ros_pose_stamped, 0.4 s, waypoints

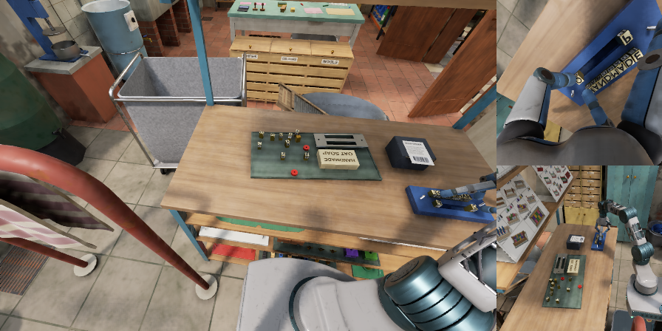R 417 -507 82, 1 0 -100, 100 0 1, 22, tips 0 -21 157, 127 0 136, 0 21 157, -128 0 134. Base. Camera 14 174 651, 60 9 -79, 15 -99 0
pose: {position: {x: 0.4175, y: -0.5067, z: 0.0816}, orientation: {x: 0.706, y: 0.708, z: 0.004, w: 0.004}}
gripper: {position: 0.0221}
thumb: {thumb_x: 0.0000, thumb_y: -0.0205, thumb_z: 0.1572}
index: {index_x: 0.1265, index_y: 0.0000, index_z: 0.1356}
middle: {middle_x: 0.0000, middle_y: 0.0206, middle_z: 0.1574}
ring: {ring_x: -0.1277, ring_y: 0.0000, ring_z: 0.1345}
base: {forward: 0.0000, left: 0.0000, turn_left: 0.000}

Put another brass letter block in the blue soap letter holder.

pose: {position: {x: 0.4690, y: -0.3610, z: 0.0999}, orientation: {x: 0.680, y: 0.733, z: 0.006, w: 0.005}}
gripper: {position: 0.0240}
thumb: {thumb_x: 0.0000, thumb_y: -0.0213, thumb_z: 0.1572}
index: {index_x: 0.1245, index_y: 0.0000, index_z: 0.1376}
middle: {middle_x: 0.0000, middle_y: 0.0218, middle_z: 0.1571}
ring: {ring_x: -0.1247, ring_y: 0.0000, ring_z: 0.1375}
